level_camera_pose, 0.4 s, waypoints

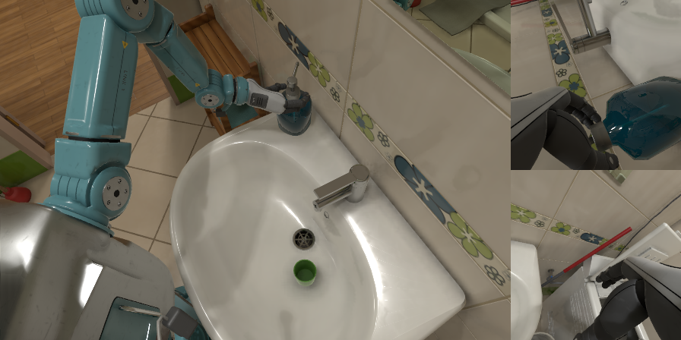R -30 468 -74, 0 100 0, 96 0 -29, 96, tips 15 -12 123, 21 106 124, 4 106 125. L 4 703 585, 61 45 65, -74 1 68, 51, tips 15 -14 125, 21 -80 126, 4 -80 126. Camera 1712, -12 88 46, 99 13 0
R493617232500600500596500471096t500500500i500500500m500500500 L501676396561545565426501568051t500500500i500500500m500500500

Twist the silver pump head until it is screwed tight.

L502676396524543587403501526052i501501500
